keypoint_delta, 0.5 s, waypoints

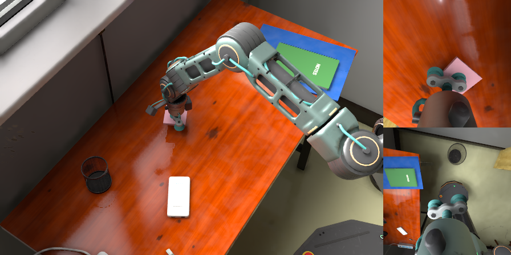R 719 999 1142, -1 100 0, 99 1 -17, 40. L -64 1359 996, 0 100 2, -33 -2 95, 0. Camera 1414, -1 81 58, 100 1 0

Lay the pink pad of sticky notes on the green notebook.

R501501501499499500499499500 L664485595505501494500500493
